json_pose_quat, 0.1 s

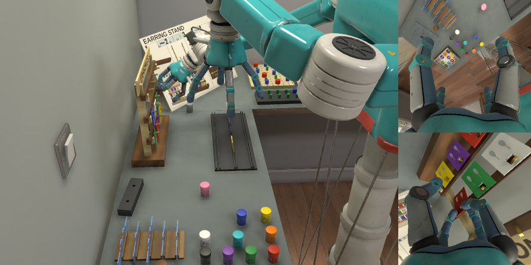R 605 -434 181, 71 -8 -70, 69 -14 71, 56, tips 0 -58 123, 1 0 118, 0 11 124, -30 0 123. L 457 120 428, 0 0 -100, 1 -100 0, 126, tips 0 73 123, 73 0 123, 0 -73 123, -73 0 123. Base. Camera 559 861 812, -5 -84 -54, -100 8 -3
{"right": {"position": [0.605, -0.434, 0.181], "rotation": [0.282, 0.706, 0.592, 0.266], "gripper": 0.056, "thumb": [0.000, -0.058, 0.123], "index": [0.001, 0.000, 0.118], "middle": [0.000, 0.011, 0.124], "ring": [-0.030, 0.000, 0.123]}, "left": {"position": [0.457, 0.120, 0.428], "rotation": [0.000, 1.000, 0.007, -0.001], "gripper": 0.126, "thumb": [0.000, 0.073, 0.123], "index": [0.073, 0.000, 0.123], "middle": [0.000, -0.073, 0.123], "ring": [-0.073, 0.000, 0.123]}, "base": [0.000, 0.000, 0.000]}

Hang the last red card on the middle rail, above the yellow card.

{"right": {"gripper": 0.062, "thumb": [0.000, -0.057, 0.123], "index": [0.001, 0.000, 0.119], "middle": [0.000, 0.017, 0.124]}}
